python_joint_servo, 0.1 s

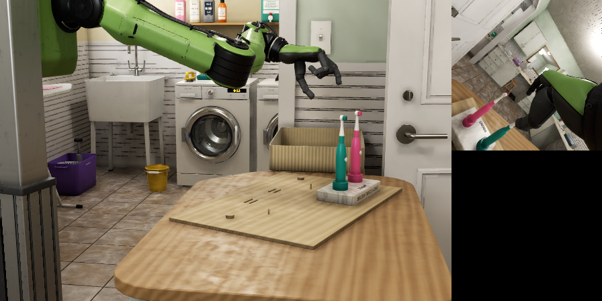R joints 5 67 109 -108 67, 397 -612 1141, -17 -52 -84, 28 -84 47, 39, tips 15 9 124, 15 84 125, 6 43 74, -10 40 66. Torso joints 798. Base. Camera -1165 -1051 1292, 89 41 -19, 41 -91 -1
arm.servo_j([0.082, 1.172, 1.897, -1.892, 1.166])
arm.gripper.move(0.039)
arm.move_thumb(0.015, 0.009, 0.124)
arm.move_index(0.015, 0.084, 0.125)
arm.move_middle(0.006, 0.043, 0.074)
arm.move_ring(-0.010, 0.040, 0.066)
torso.move(0.798)
base.move(0.000, 0.000, 0.000)

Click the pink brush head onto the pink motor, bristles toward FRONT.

arm.servo_j([0.119, 1.158, 1.878, -1.892, 0.973])
